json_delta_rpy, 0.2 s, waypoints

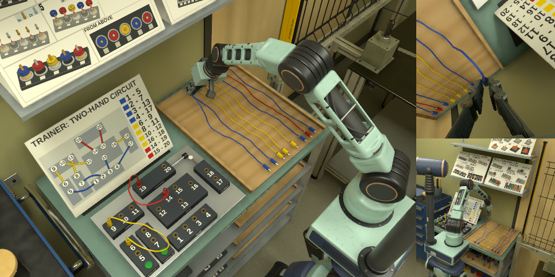R 712 22 179, 50 4 -87, 35 91 24, 13. Base. Camera -25 697 1208, 42 -44 -80, -71 -71 1

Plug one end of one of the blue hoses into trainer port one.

{"arm": {"position": {"x": -61.0, "y": 26.2, "z": 9.0}, "rotation": {"roll": 6.8, "pitch": 7.9, "yaw": -6.0}, "grip": 0.00}, "base": {"forward": 0.0, "left": -0.2, "turn_left": 0.0}}
